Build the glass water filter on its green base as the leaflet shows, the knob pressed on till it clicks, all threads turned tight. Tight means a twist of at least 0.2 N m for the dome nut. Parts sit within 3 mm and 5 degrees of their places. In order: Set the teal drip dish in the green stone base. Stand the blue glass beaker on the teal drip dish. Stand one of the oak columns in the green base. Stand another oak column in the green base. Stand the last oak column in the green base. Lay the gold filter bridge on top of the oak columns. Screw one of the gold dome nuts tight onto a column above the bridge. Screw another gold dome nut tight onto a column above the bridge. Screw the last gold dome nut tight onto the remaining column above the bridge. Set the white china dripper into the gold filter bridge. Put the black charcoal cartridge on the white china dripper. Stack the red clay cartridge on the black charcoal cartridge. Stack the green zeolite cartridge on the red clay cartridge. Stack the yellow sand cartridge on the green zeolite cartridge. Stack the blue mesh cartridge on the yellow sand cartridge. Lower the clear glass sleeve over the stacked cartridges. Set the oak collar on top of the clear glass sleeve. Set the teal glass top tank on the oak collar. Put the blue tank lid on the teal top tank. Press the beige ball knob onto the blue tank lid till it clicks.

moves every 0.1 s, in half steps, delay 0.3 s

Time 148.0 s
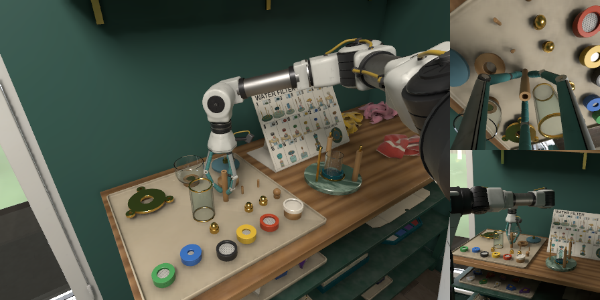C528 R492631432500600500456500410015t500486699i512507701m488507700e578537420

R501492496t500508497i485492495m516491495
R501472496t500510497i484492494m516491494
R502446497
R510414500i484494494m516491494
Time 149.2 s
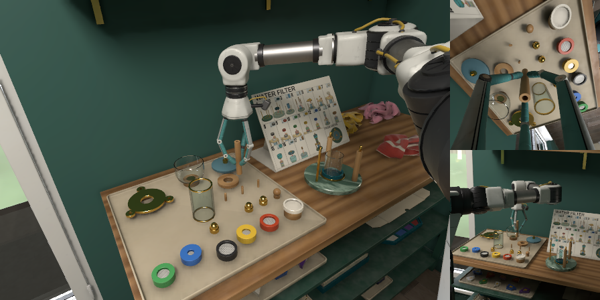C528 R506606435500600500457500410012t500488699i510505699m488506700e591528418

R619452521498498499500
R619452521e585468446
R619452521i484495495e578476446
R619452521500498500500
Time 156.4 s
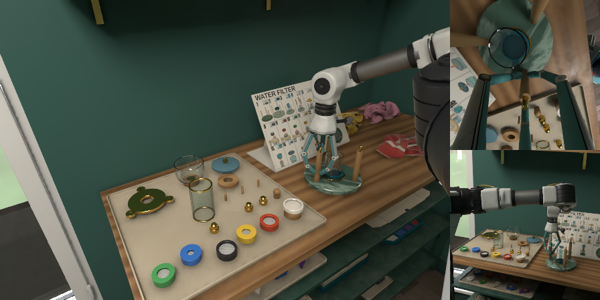C528 R569629448500600500460500408012t500488698i510506700m489507699e632520394

R498498499
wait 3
Rt499507498m516492494
Rt500503499i492498497m508496497
Rt500499500i500500501m500500501
Ri501501500m499500500
Rt500498500i501501500m499501500
R500498497t500498500i501501499m499501499
Rt500497500i502501500m497502500
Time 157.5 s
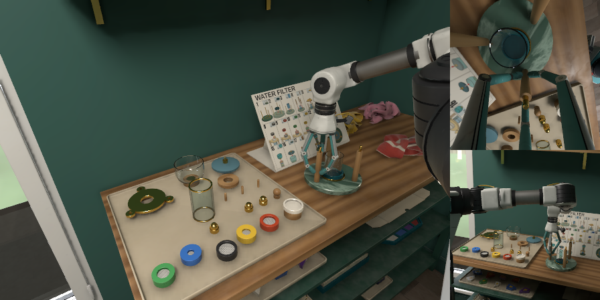C528 R569628448500600500460500408014t500487698i511507700m489507700e632520394

Rt500495500i507504499m495502500
Rt500495501i505503500
Rm497501500
hold
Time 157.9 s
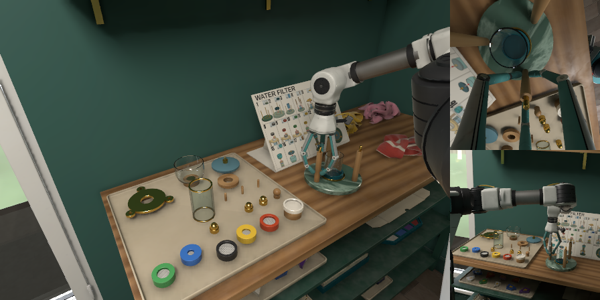C528 R569629448500600500460500408019t500485699i513508700m487509699e632520394

Rt500499500
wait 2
R500494497i500500499
R500476497t500494500i505502499m495503500
R498454496t500488500i510505500m490506500
R498424496t500484500i514508500m486508500
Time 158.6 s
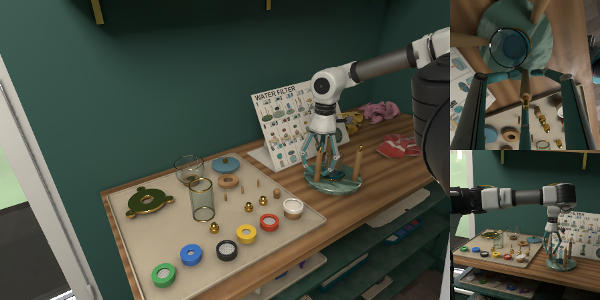C528 R569628448500600500460500408030t500479699i519511700m482511700e632520394

R498404496t500483500i515509500m485509500e515486484
R498392496t500483500i515509500m484509500e515488484
R491392496t500483500i515509500m484509500
R472400494t500483500i515509500m484509500
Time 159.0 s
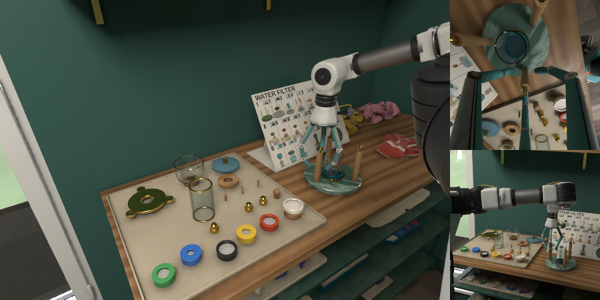C528 R569620448500600500460500408057t500465699i530517700m471517700e633518393

R446416492t500483500i515509500m485509500
R418446489t500483500i516509500m485508500
R401472486t500488500m489506500e446512552
R392490485e437520558
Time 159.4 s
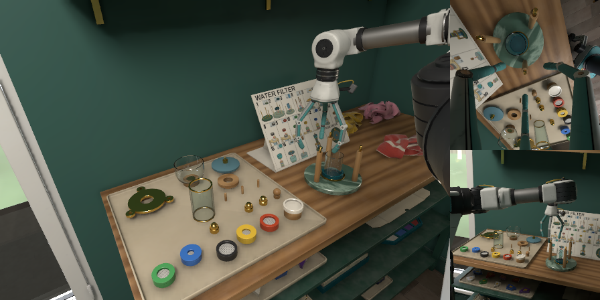C528 R566602447500600500460500408102t500442700i549528700m451529700e635514390

R389498485e432524559
R389502485e428524556
R389502485e425524554
R390504483e422530552
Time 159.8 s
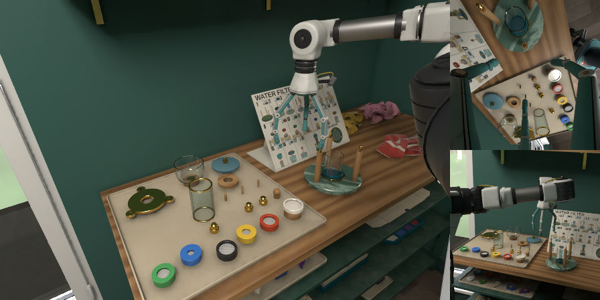C528 R549597445500600500460500408131t500428700i562536700m438536700e627515398

R392504485
R390506483
R390506483
R393508483
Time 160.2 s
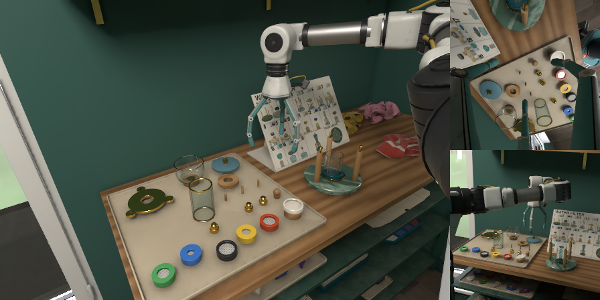C528 R530598443501600500460500408131t500428700i562536700m438536700e614519408

R393508483
R395510484
R393512483
R395514484
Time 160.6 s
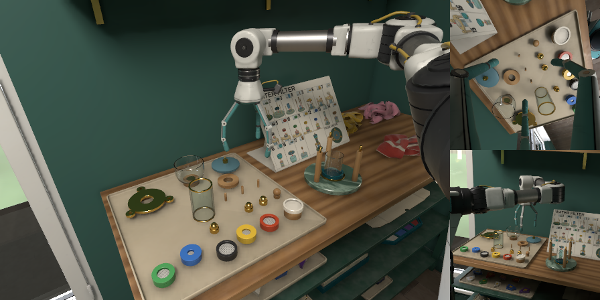C528 R511599441501600500460500408132t500428700i562536700m438536700e598525415

R393514483
R395514484
R395514484e399524502
R393514483
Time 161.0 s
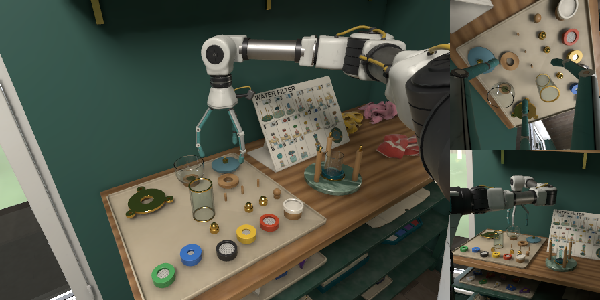C528 R491602439501600500460500408132t500428700i562536700m438536700e581532420

R393514483
R393514483
R395516484
R395516484
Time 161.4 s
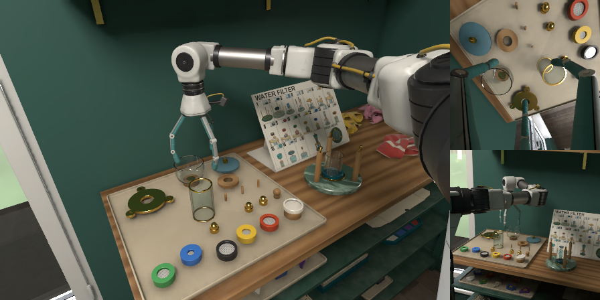C528 R472605436501600500460500408132t500428700i562536700m438536700e562537421

R395516484
R396518485
R398522484
R405536484
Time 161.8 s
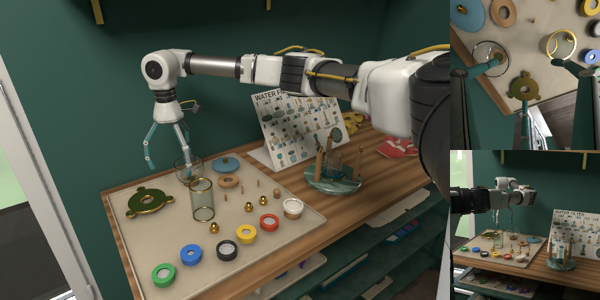C528 R453609434501600499460500408132t500428700i562536700m438536700e543540417

R416552485
R438568489
R459576492
R481568496
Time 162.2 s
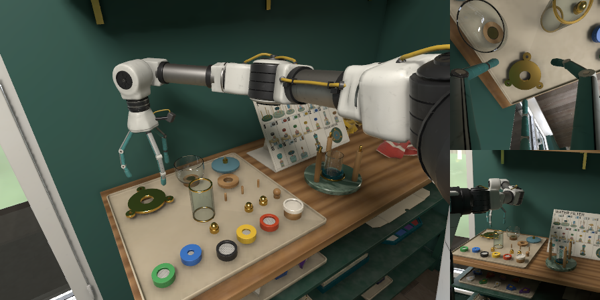C528 R435614432501600499460500408132t500428700i562536700m438536700e523542410

R492552497
R500528497
hold
hold
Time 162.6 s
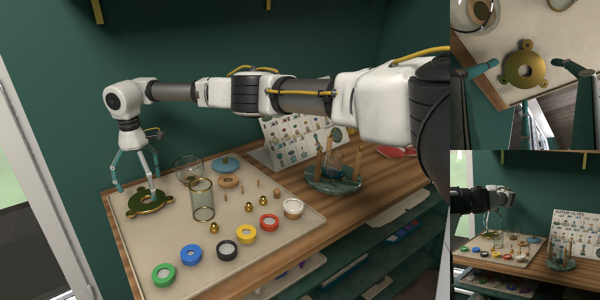C528 R428627431501600500460500408132t500428700i562536700m438536700e513546403

hold
hold
hold
hold
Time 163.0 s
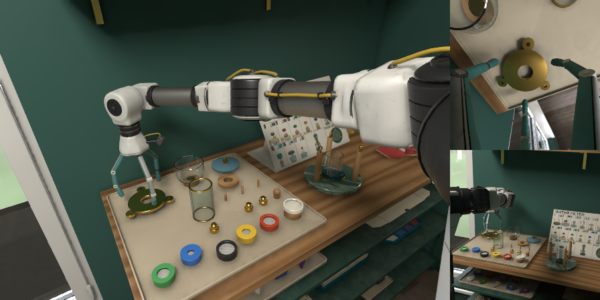C528 R427630431500600500460500408132t500428700i562536700m438536700e512548402

R505496496
hold
R505496496
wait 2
R504516495
R504534498t500502500i498499500m501499500
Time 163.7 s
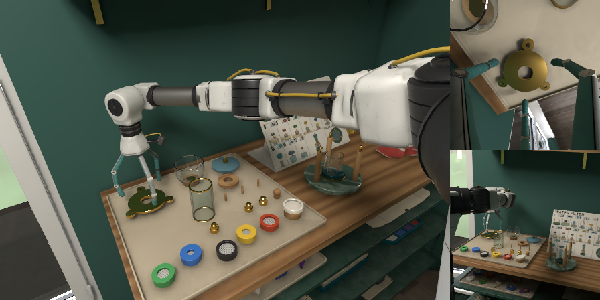C528 R428630431500600500460500408132t500428700i562536700m438536700e513548403

R504544498t500505500i496498500m503498500
R502538497
R502522497t500505500i496498500m503498500
Rt500505500i496498500m503498500
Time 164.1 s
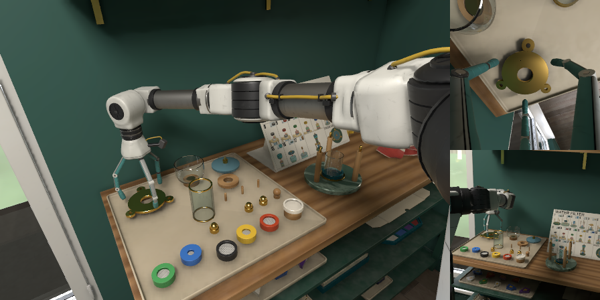C528 R428634431500600500460500408130t500429700i561535700m438536700e513550402

Rt500505500i496498500m503498500
Rt500505500i496498500m503498500
Rt500505500i500499500m499501500
Rt500505500i493496500m507497500
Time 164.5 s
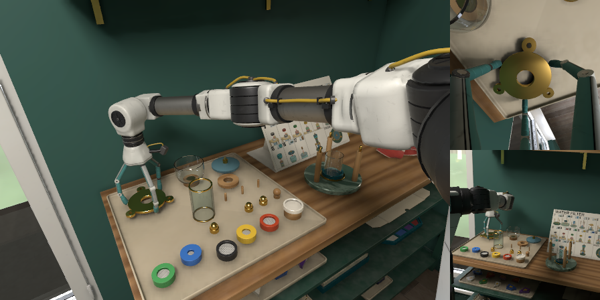C528 R428638431500600500460500408119t500436700i556533700m441534700e512552401

Rt500515500i480488500m520488500
R502492497t500524499i467481498m534480498
R504472495500502500500t500527498i464480496m535479497
R507444498500504500500m535480497
R518408499499508502500
R534386501499510502500t500525498m536480497
R559386504500512500500
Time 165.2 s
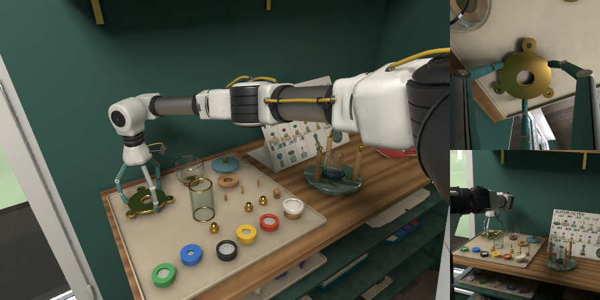C528 R428637431501600500460500409113t500440699i554531700m443532700e512551401

R580396510500512500500
R604420515500512500500
R618440515500512500500
R628460515498512499500
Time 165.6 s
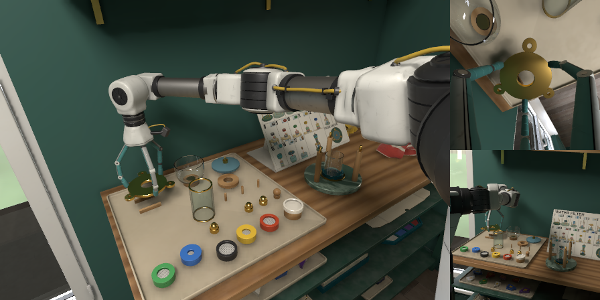C528 R433620432500600500455500411113t500441699i554532700m443533700e520545408

R630470516498512499500
R631478518498512499500
R631480518498512499500
R632480516498512499500m536481497
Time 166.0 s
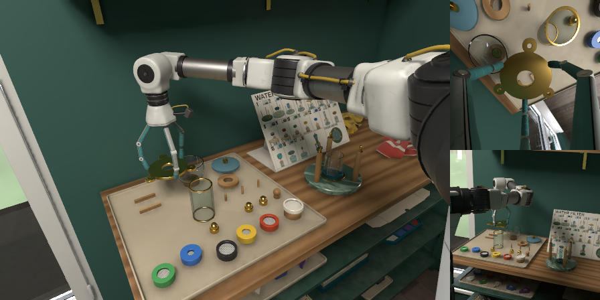C528 R452609435499600501448500415113t500441699i554532700m443533700e541541417

R630478516498512499500
R631478518500512500500
R631480518500512500500i465481496
R631480518498512499500
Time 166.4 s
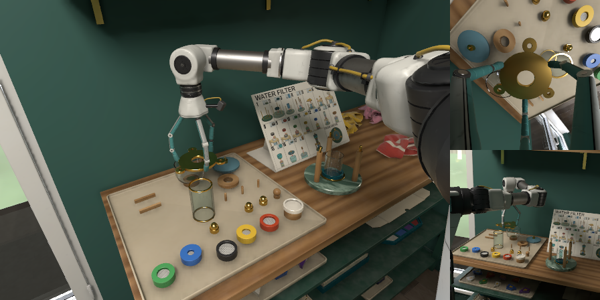C528 R475606439499600500442500419113t500441699i554532700m443533700e563538421

R632480516500512497500
R630480516498512499500
R631480518500512500500e605456463
R631478518500512500500e598460458
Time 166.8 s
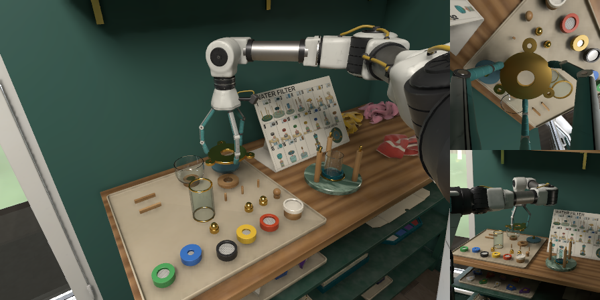C528 R498603442499600500436500423113t500441699i554532700m443533700e585530419

R631478518500512500500e595462453
R631480518498512499500e590464449
R630480516498514499500i464482496m536481497e585466446
R631482518498514499500e579470444
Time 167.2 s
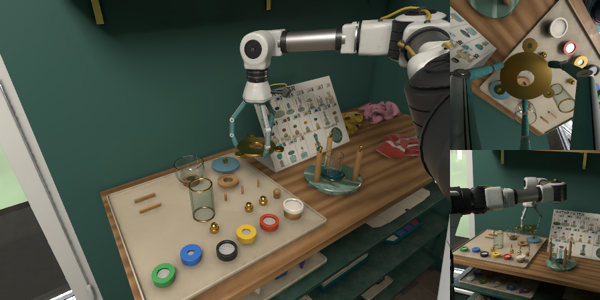C528 R521601446499600500430500428113t500441699i554532700m443533700e605522412

R631484518501512498500e572474444
R631486518501512498500e567480443
R631488518500512500500e562484444
R631490518500512500500e555488446
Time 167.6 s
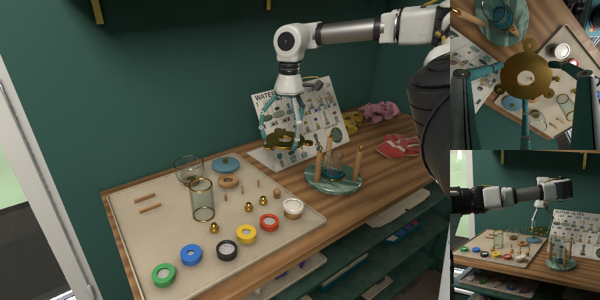C528 R544598449500600500425500434113t500441699i554533700m443533700e621515403

R627494517500512500500e550496450
R609504514501510498500
R589516511501510498500
R555526506m536482497
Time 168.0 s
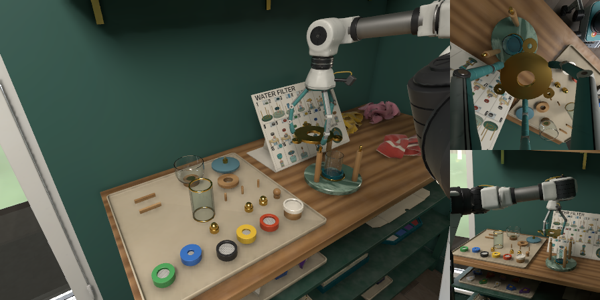C528 R568596453500600500420500440113t500441699i554533700m443533700e633512392

R528530503
R506520499500502500500
R500508497
R498500496
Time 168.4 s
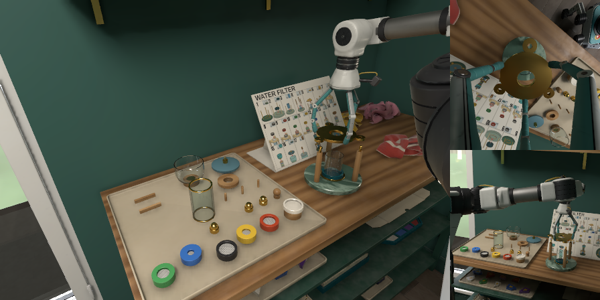C528 R585599456500600500417500445113t500441699i554533700m443534700e639511385

hold
hold
hold
hold
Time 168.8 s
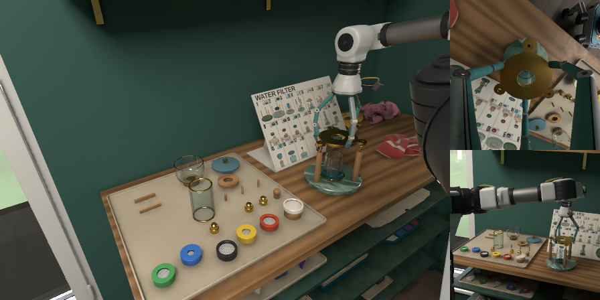C528 R586602456500600500416500445113t500441699i554533700m443534700e640512385

hold
hold
Ri464483496m537483497
R497496498
R494496498
hold
R496496499
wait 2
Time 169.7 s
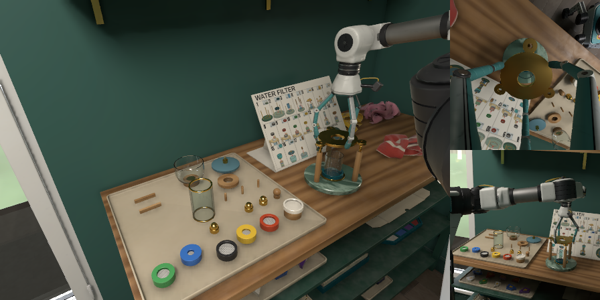C528 R585602456500600500416500445113t500442699i554533699m444535700e639512385

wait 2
R501498498500502500500
R503502500
R503504500
R501506498
R500508497
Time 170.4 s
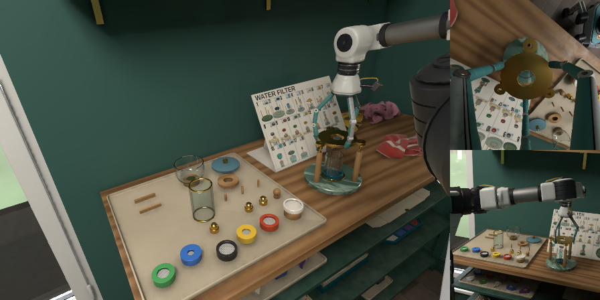C528 R585603456500600500416500446113t500442699i554533699m444535700e639512385

R498508496
R498508496
R498508496t500523499i463484496m536482497
R498508499
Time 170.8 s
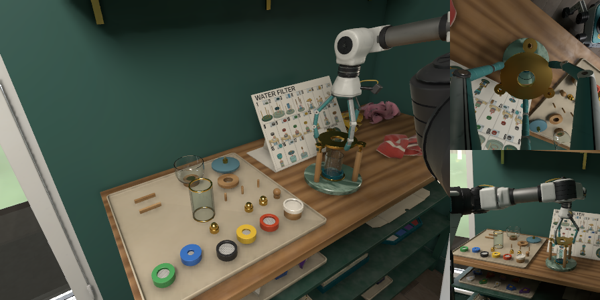C528 R586604456500600500416500446113t500442699i554533699m444535700e639512385

R498508499
R498508499
R498508496
R498508496
